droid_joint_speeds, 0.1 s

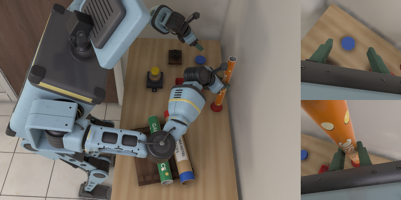R joints 112 10 -77 83 -135 64 -132, 669 70 186, 67 36 -64, 48 -88 1, 28. L joints 79 49 -37 117 -143 104 61, 571 344 151, 56 24 -79, 39 -92 -1, 79. Torso joints 362. Base. Camera 386 -738 1199, -2 57 -82, 100 4 0

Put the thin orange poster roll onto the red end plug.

[0.00, 0.00, 0.00, 0.00, 0.00, 0.00, 0.00, 0.76, 0.00, 0.00, 0.00, 0.00, 0.00, 0.00, 0.00, 0.28, 0.000, 0.000, 0.000, 0.00]
